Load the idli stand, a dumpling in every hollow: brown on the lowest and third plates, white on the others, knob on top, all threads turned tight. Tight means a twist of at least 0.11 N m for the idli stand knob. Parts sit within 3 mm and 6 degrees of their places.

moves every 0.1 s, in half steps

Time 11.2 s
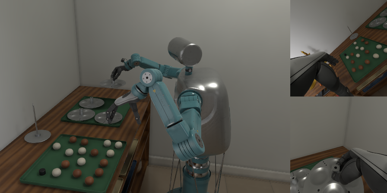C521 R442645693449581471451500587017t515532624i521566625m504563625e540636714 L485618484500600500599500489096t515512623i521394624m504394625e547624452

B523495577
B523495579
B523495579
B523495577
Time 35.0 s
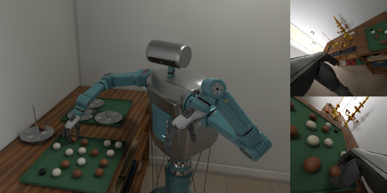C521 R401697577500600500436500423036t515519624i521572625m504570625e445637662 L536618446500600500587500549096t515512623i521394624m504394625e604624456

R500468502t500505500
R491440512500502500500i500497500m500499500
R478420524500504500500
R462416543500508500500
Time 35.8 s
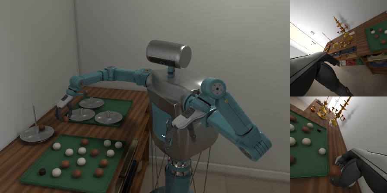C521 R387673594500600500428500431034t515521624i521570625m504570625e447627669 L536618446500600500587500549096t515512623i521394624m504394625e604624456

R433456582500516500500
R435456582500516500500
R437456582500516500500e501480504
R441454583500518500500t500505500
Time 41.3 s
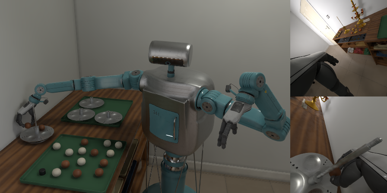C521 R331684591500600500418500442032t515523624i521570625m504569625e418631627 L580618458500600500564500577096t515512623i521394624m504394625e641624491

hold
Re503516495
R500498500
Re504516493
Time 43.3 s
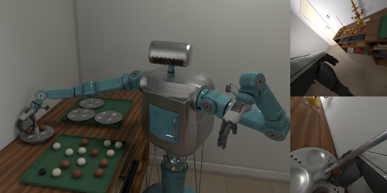C521 R332693591500600500418500442036t515521624i521572625m504571625e419639622 L580618458500600500564500577096t515512623i521394624m504394625e641624491

R501466504500498500500t500496500i500504500m500504500
R505446526500490500500m500505500
R511434552500480500500i500503500
R518450578500470500500
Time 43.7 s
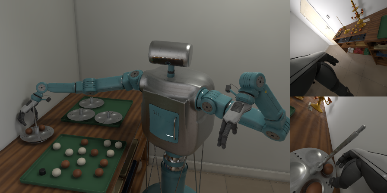C521 R333682599500600500424500434043t515518624i521576625m504576625e419636629 L580618458500600500564500577096t515512623i521394624m504394625e641624491

R523474591500464500500t500499500
R528492586500460500500i500501500
R534496571498460500500
R542500550500460500500
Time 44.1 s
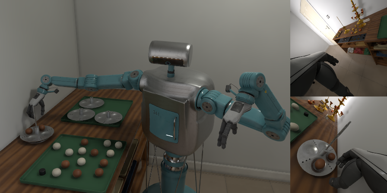C521 R338680614499600500443499418045t515517624i521577625m504577625e420633637 L580618458500600500564500577096t515512623i521394624m504394625e641624491

R550502532500460498500
R559504513500458498500
R564504496500460500500
R572504479500460500500
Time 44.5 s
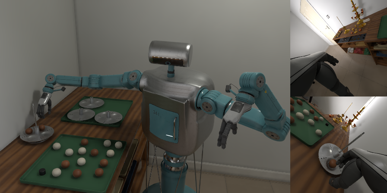C521 R352680617499600500473500404045t515517624i521577625m504577625e424635648 L580618458500600500564500577096t515512623i521394624m504394625e641624491

R579506464500460498500e526492557
R584508451500460498500
R588508444500460498500
R589508440498460498500
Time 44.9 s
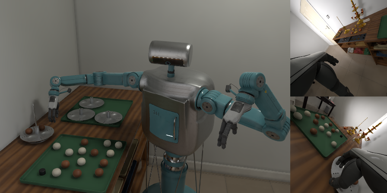C521 R369682607499600501502501400045t515517624i521577625m504577625e430632658 L580618458500600500564500577096t515512623i521394624m504394625e641624491

R589508440498460498500
R587508441498460500500
R587508441498460500500e503502505
R587510441498460500500e497506495
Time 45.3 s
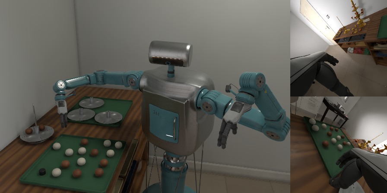C521 R388683594499600500531501405045t515517624i521577625m504577625e431631661 L580618458500600500564500577096t515512623i521394624m504394625e641624491

R587508441500460498500
R589508442500460498500
R587508441498460500500
R584508443498460500500
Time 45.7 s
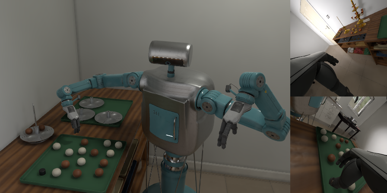C521 R406685582499600500557500418045t515517624i521577625m504577625e430636658 L580618458500600500564500577096t515512623i521394624m504394625e641624491

R577506447500464498500
R558506459500472498500
R539504474498482500500
R519502488498492500500
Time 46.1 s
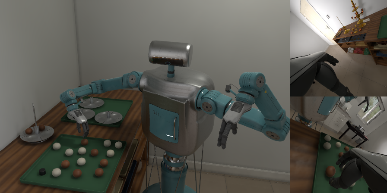C521 R417686574500600500571500430045t515517624i521577625m504577625e429644651 L580618458500600500564500577096t515512623i521394624m504394625e641624491

hold
hold
hold
R503508495
R508520492
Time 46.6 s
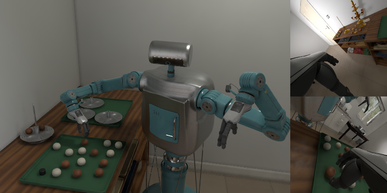C521 R417686574500600500571500430045t515517624i521577625m504577625e429645651 L580618458500600500564500577096t515512623i521394624m504394625e641624491

R511538488
R510550490t500503500i500498500m500498500
R506546493t500505500i500496500m500496500
R503532497i500496500m500496500
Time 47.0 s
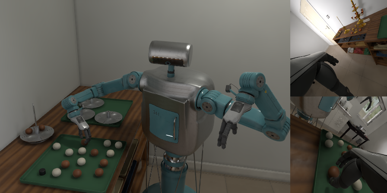C521 R419695572500600500571500430041t515519624i521575625m504575625e430649649 L580618458500600500564500577096t515512623i521394624m504394625e641624491

R500516500t500504500i500496500m500496500
Rt500499500i500499500m500496500
Ri500501500m500496500
R500498500t501500500i499500500m500501500
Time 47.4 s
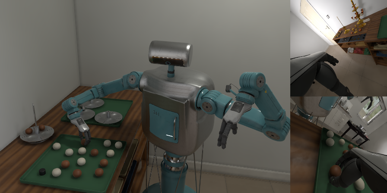C521 R419697572500600500571500430037t515520624i521573625m504571625e431650649 L581618458500600500564500577096t515512623i521394624m504394625e641624491

R500484500t501506499i500497500m500501500
R496466499t500506500i500497500
R486440499500504500500t500504500m500499500
R467424501500512500500t500502500i500498500m500498500
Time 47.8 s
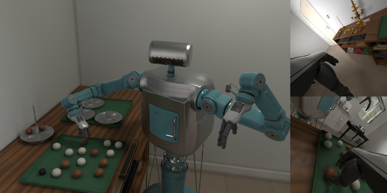C521 R418690571500600500570500429032t515525624i521571625m504572625e429648649 L580618458500600500564500577096t515512623i521394624m504394625e641624491

R436436500500522500500t500502500i500498500m500497500
R408462500500532498500t500503500i500496500m500496500
R409486503500532498500t500503500i500495500m500495500
R448496503t500503500m500495500
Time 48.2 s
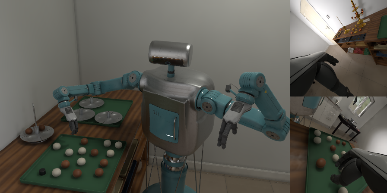C521 R404681572501600500557499418026t515527624i521568625m504568625e427645646 L580618458500600500564500577096t515512623i521394624m504394625e641624491

Rt500503500i500495500m500495500
Rt500503500i500495500m500495500
R500500500500500500500t499503500i500495500m500495500
Rt499503500i500495500m500495500
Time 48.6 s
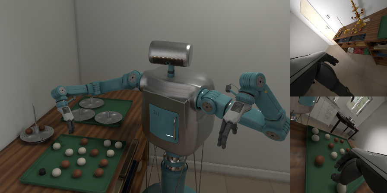C521 R400681572501600500554499416017t516530624i521562625m504562625e427645645 L581618458500600500564500577096t515512623i521394624m504394625e641624491

Rt500503500i500495500m500495500
Rt500503500i500495500m500495500
Rt500504500i500495500m500495500
Rt500504500i500495500m500495500
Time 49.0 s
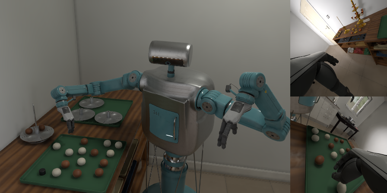C521 R400681572501600500553499416008t515533624i521556625m504556625e427645645 L580618458500600500564500577096t515512623i521394624m504394625e641624491

Rt500504500i500495500m500495500
Rt500504500i500496500
R502500500t500497500i500507500m500508500
R506502501500496500500t500491501i500513500m500512500
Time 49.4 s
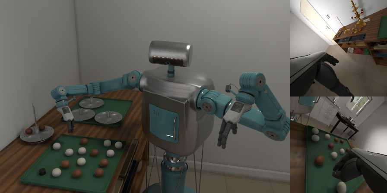C521 R400681572501600500554499416000t515538624i521552626m504552625e427645645 L580618458500600500564500577096t515512623i521394624m504394625e641624491

R514504503500490500500t500485500i500519499m500517500
R525508506500480500500t500482500i500518500m500517500
R535512508500474500500i500514500m500515500
R543514509500468500500
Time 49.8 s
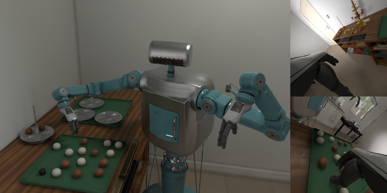C521 R405682573501600500564499423038t515520624i521573626m504573625e427646646 L580618458500600500564500577096t515512623i521394624m504394625e641624491

R545514510500468500500
R543512507500468500500
R538512506500472500500
R525510506500480500500
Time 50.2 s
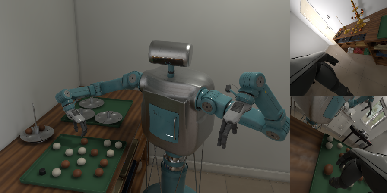C521 R413685575500600500578500437045t515517624i521577626m504577625e428647646 L580618458500600500564500577096t515512623i521394624m504394625e641624491

R516506503500490500500
R508502502500496500500
R502500500
hold
hold
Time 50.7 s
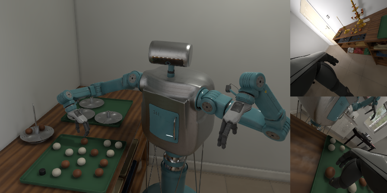C521 R416686575500600500582500443045t515517624i521577626m504577625e428647646 L580618458500600500564500577096t515512623i521394624m504394625e641624491

R505508497
R508520493
R510538490
R510550490t500504500i500497500m500497500
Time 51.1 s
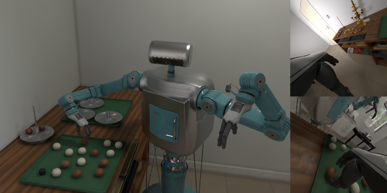C521 R418692574500600500582500443045t515517624i521577626m504577625e429649646 L580618458500600500564500577096t515512623i521394624m504394625e641624491

R507546495t500506500i500494500m500495500
R504532499m500495500
Rt500505500i500494500m500495500
R500504500t500499500i500499500m500495500
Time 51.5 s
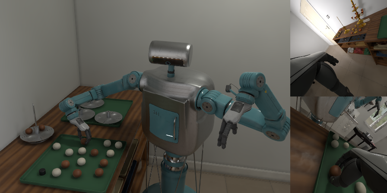C521 R418697573500600500582500443036t515521625i521572626m504572625e430652646 L581618458500600500564500577096t515512623i521394624m504394625e641624491

Rm500495500
R498502500502500500500t500503499i500496499m500500499
Rt500507499i500495499
R500498500t500506499i500496499
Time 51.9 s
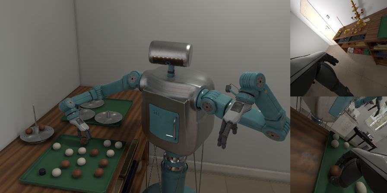C521 R418697573500600501582500443035t515521624i521571625m504571625e430652645 L580618458500600500564500577096t515512623i521394624m504394625e641624491

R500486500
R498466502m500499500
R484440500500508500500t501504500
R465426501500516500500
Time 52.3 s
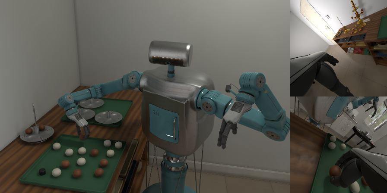C521 R417690573500600501581500441034t515522624i521570625m504571625e429650646 L580618458500600500564500577096t515512623i521394624m504394625e641624491

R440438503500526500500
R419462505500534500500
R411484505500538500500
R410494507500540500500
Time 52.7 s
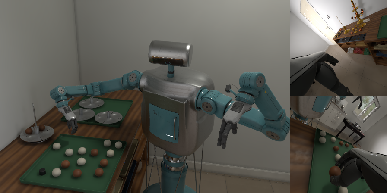C521 R399681575501600500563500422033t515522624i521570625m504571625e426646644 L580618458500600500564500577096t515512623i521394624m504394625e641624491

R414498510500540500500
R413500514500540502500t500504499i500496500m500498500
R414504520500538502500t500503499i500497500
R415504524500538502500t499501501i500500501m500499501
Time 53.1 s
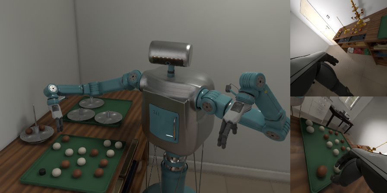C521 R384681577501600500542500409026t516526624i521566625m504569625e425645640 L580618458500600500564500577096t515512623i521394624m504394625e641624491

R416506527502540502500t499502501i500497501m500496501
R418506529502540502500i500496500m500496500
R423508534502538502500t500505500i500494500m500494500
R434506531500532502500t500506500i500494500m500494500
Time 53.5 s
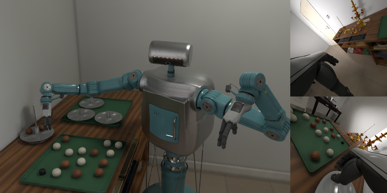C521 R365683585501600500512500401018t515529625i521562626m504564625e423643636 L580618458500600500564500577096t515512623i521394624m504394625e641624491

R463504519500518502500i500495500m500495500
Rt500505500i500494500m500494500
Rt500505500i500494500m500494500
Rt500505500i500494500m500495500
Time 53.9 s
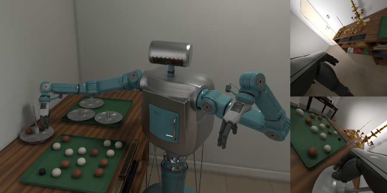C521 R362683586500600500507500400005t515535625i521555626m504557626e422642635 L580618458500600500564500577096t515512623i521394624m504394625e641624491

R500500500500500500500t500505500i500494500m500494500
R508502500500498500500t500495500i500509500m500506500
R521504496500494500500t500488500i500517501m500513500
R544506493500486500500t500482499i500518500m500518499
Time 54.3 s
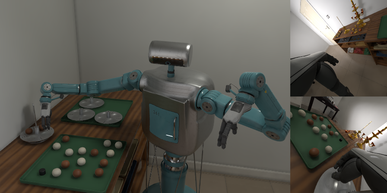C521 R365683586500600500510500400018t515531625i521563627m504563626e423643637 L580618458500600500564500577096t515512623i521394624m504394625e641624491

R572508489500478500500t500483499i500518499m500514499
R591512487500472500500t500489500m500511500
R598514484500472498500t500494500
R585512486498476498500
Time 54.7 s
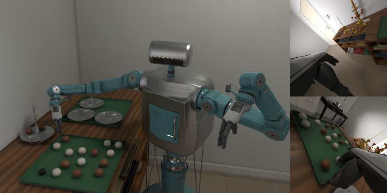C521 R381685583499600500526501403044t515517624i521577625m504576625e427645647 L580618458500600500564500577096t515512623i521394624m504394625e641624491

R559508490498482498500
R534504495500488498500
hold
hold
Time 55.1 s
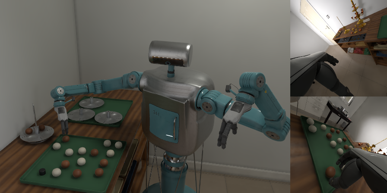C521 R389687582500600501535500406045t515517624i521577625m504577625e429645651 L580618458500600500564500577096t515512623i521394624m504394625e641624491

R500500500
hold
R500502498
R501508494
R502520490
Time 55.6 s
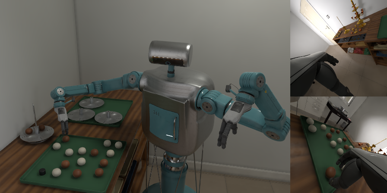C521 R390687581500600500535500406045t515517624i521577625m504577625e429645650 L580618458500600500564500577096t515512623i521394624m504394625e641624491

R503536486
R505550487498500502500t500503500i500497500m500497500
R504546491t500506500i500495500m500495500
R500532498500500500500m500495500
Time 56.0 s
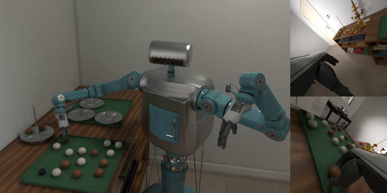C521 R391697579500600499535499406039t515520624i521574625m504574625e430650649 L580618458500600500564500577096t515512623i521394624m504394625e641624491

R500516500t500504500i500495500m500495500
Rt500499500i499500500m500495500
Rt501500500m500499500
Rt500505499i500498499
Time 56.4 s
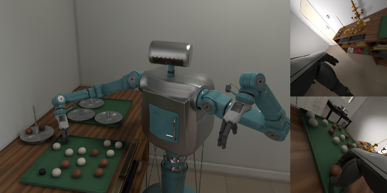C521 R391698579500600500535500406037t515520624i521573625m504571626e430650648 L580618458500600500564500577096t515512623i521394624m504394625e641624491

hold
R500498500t500504500
R500488500t500503500i500498500m500499499
R498472500
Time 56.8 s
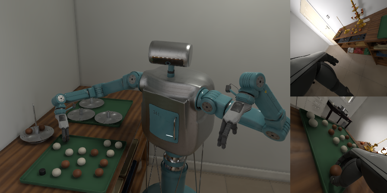C521 R391696579500600500535500406035t515522624i521573625m504571625e430650648 L580618458500600500564500577096t515512623i521394624m504394625e641624491

R489448504500504500500m500498499
R476434507500510500500t500503499
R450444516500520500500
R425462523500530500500
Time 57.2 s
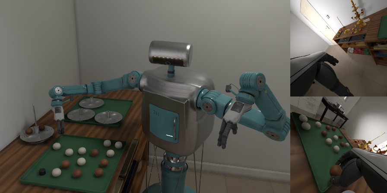C521 R383685581500600500525500403034t515522624i521572625m504571625e428646648 L581618458500600500564500577096t515512623i521394624m504394625e641624491

R413482524500534500500
R411496524500534500500t500504500i500497500
R415502522500534500500
R423504522500530500500
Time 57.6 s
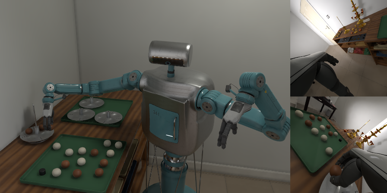C521 R365683586501600499501499400034t515522624i521572625m504571625e425644641 L580618458500600500564500577096t515512623i521394624m504394625e641624491

R443504516502522502500t501505499m500498500
R465504509502514502500i500497499
R483502504
hold
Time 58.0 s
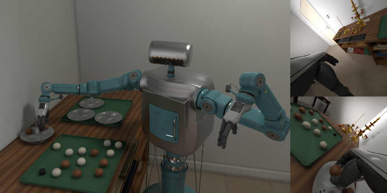C521 R359684588500600499492500400033t516523624i521572625m504570625e423643637 L580618458500600500564500577096t515512623i521394624m504394625e641624491

hold
R500500500
hold
R500504500
R500512500
R500526500
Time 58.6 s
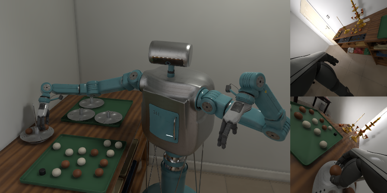C521 R358685588500600500492500400032t516523624i521571625m504570625e423643636 L580618458500600500564500577096t515512623i521394624m504394625e641624491

R500540500
R500542500
R500532500
R500518500t500502500i500498500
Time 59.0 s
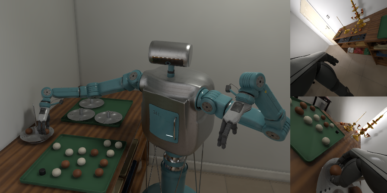C521 R358693588500600500492500400032t516524624i521571625m504570625e423646635 L580618458500600500564500577096t515512623i521394624m504394625e641624491

R500508500t500499500i500501500m500501500
hold
Rt500498500i500502500m500502500
R500492500t500498500i500502500m500503500
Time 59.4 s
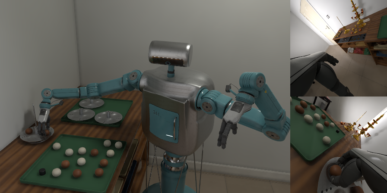C521 R358694588500600500492500400035t515522624i521573625m504571625e424646635 L580618458500600500564500577096t515512623i521394624m504394625e641624491

R500476500t500497500i500503500m500503500
R509458488500502500500t500497500i500503500m500504500
R526442467500506500500t500497500m500504500e504488529
R543448444500510500500t500497500e507492534
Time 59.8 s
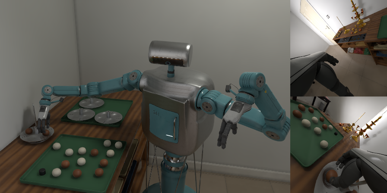C521 R360686585500600500490500400042t515519624i521576625m504576625e424644638 L580618458500600500564500577096t515512623i521394624m504394625e641624491

R559472425500512500500i500501500
R568494413500514498500
R571502409498514498500
R571506409498514500500
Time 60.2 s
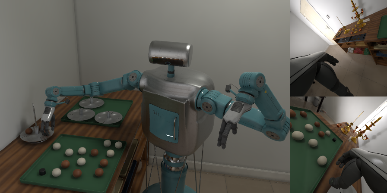C521 R374682568500600500481500402045t515517624i521577625m504577625e425646641 L580618458500600500564500577096t515512623i521394624m504394625e641624491

R571508409498514500500
R569508409498514500500
R570508407498514500500
R569508409500514500500
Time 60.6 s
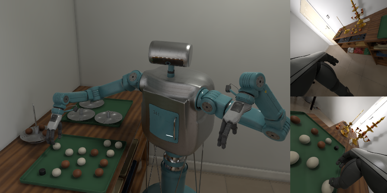C521 R388684549500600500471500404045t515517624i521577625m504577625e426652634 L580618458500600500564500577096t515512623i521394624m504394625e641624491

R569508409500514498500
R569506411500514498500
R566506414500514500500
R557506428498510502500
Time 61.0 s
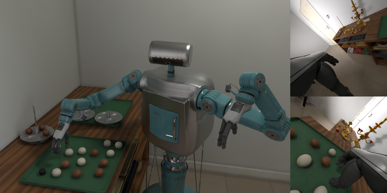C521 R403686530500600501461501408045t515517624i521577625m504577625e427658619 L580618458500600500564500577096t515512623i521394624m504394625e641624491

R540504449498508500500
R522502472
hold
hold
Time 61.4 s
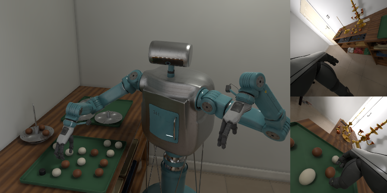C521 R408686523500600500458500409045t515517624i521577625m504577625e429660613 L580618458500600500564500577096t515512623i521394624m504394625e641624491

hold
hold
R497510495
R494522489
R495538487
